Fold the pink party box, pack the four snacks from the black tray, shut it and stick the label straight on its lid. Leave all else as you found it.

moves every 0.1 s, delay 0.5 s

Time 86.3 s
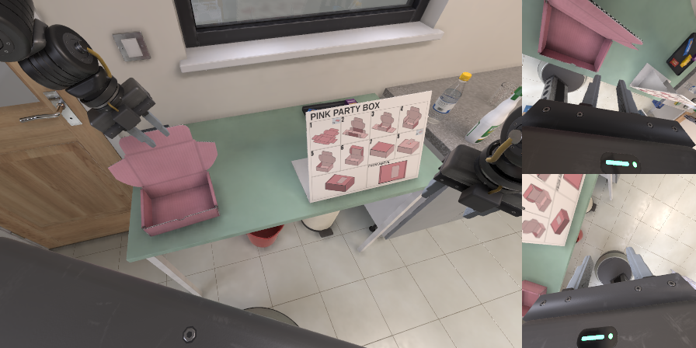C552 R588591305515597519580499440060e627497276 L443592347532593518576464554030e363529304

B499500446
L499500499 B499500455
L498500499 B500500465
B500500476
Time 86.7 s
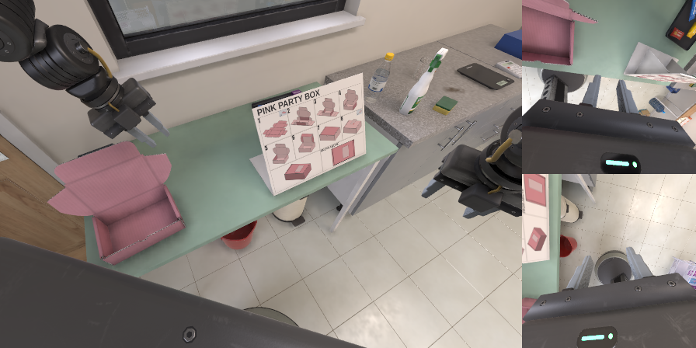C552 R588591305515597519580499440060e627497276 L443592347532593518576464554030e364529305

R499500501 L498500500 B500500489
R498500502 L498500500 B504500497
B516500500
B531500501
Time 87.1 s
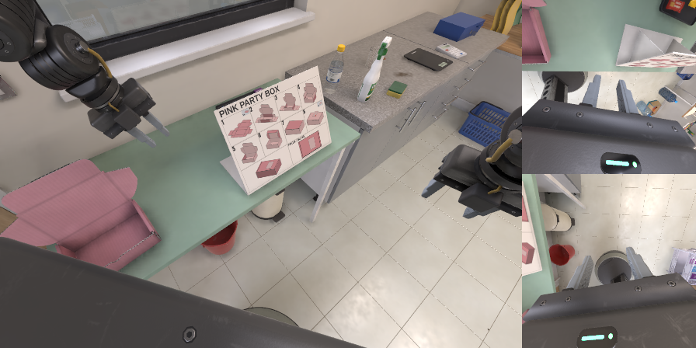C552 R588591305515597519580499440060e628497272 L443592347532593518576464554030e366529308

B545500504
B555500506
B562501505
B563501504
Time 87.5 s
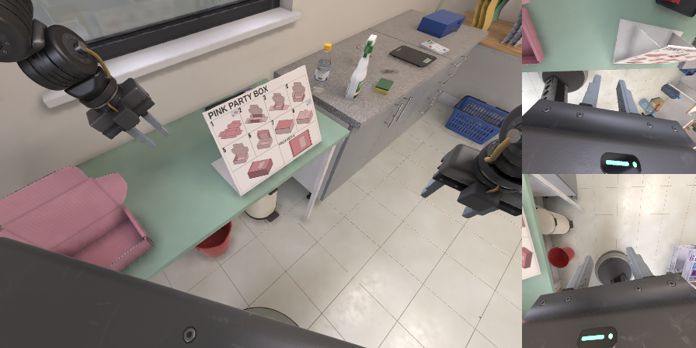C552 R588591306515597519580499440060e628497273 L442592347532593518576464554030e365529308

B560501502
B555500500
B543500501
B530501501
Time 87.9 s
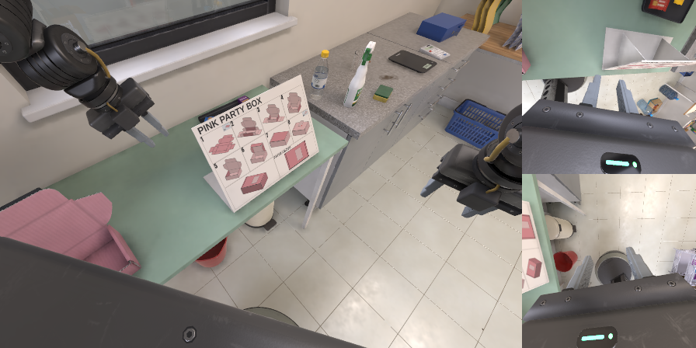C552 R588591306515597519580499440060e627497270 L442592347532593518576464554030e365529305

B516501502
B504501502
R498497494 B499501505
B499501512
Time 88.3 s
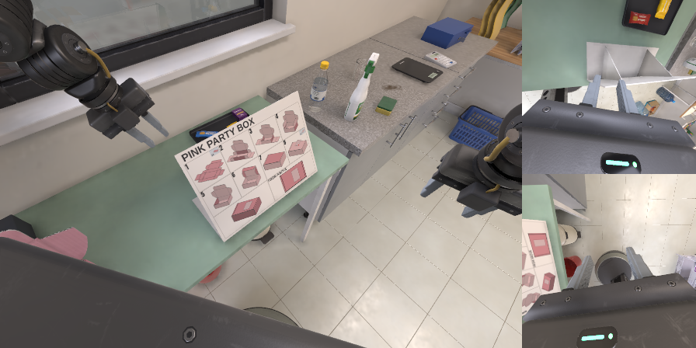C552 R588591306515597519580499440060e627497270 L442592347532593517576464554030e365529305

B500501521
L500501503 B500501529
R499501504 B500501536
B500501542
